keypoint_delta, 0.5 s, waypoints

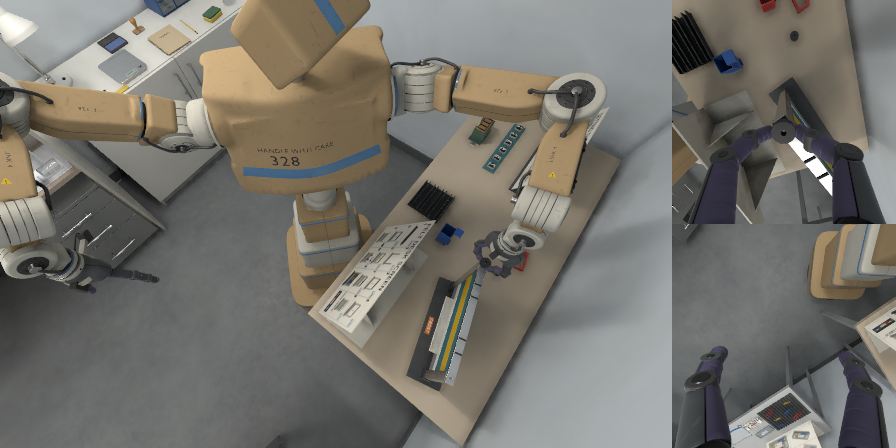R -541 702 174, 0 100 0, 99 0 16, 126, tips 0 -74 146, 0 74 147. L 358 831 252, 0 100 0, 53 0 -85, 20, tips 0 18 145, 0 -18 146. Base. Camera 1149, -5 91 41, 100 5 0

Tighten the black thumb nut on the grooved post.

R500500500500500500500500500 L500499501466500512534500487t500468482i500545470
